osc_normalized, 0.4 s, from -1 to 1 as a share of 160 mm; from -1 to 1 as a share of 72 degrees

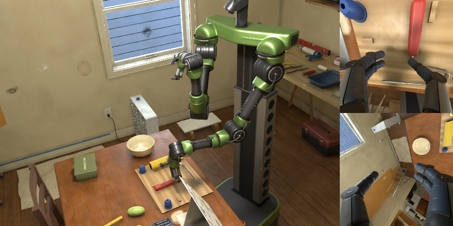R 353 -216 1389, -1 -71 -70, 47 61 -63, 79, tips 0 -49 146, 12 47 147, -12 47 147. L 568 -29 841, 8 9 -99, -35 -93 -11, 49, tips 0 34 145, 12 -33 147, -12 -33 147. Base. Camera 1495 1147 2166, -54 -67 -51, -75 66 -8

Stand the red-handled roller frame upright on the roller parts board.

[0.141, 0.053, -0.118, -0.038, 0.011, 0.102, -0.26, 0.000, 0.000, 0.000, 0.000, 0.000, 0.000, 0.000, 0.000, 0.000, 0.063, -0.207, -0.040, -0.043, 0.043, 0.059, 0.21, 0.000, 0.000, 0.000, 0.000, 0.000, 0.000, 0.000, 0.000, 0.000, 0.000, 0.000, 0.000]
